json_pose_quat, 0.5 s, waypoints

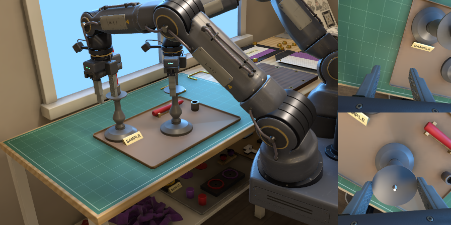R 530 -4 160, 0 0 -100, 50 -87 0, 71. L 601 237 206, -1 -1 -100, 0 -100 1, 46. Base. Camera -233 1010 668, 56 -71 -43, -80 -59 -5
{"right": {"position": [0.530, -0.004, 0.160], "rotation": [0.001, 0.966, 0.258, 0.001], "gripper": 0.071}, "left": {"position": [0.601, 0.237, 0.206], "rotation": [0.004, 1.000, 0.000, -0.004], "gripper": 0.046}, "base": [0.000, 0.000, 0.000]}

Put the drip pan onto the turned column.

{"right": {"gripper": 0.090}, "left": {"rotation": [0.003, 1.000, 0.000, -0.004]}}
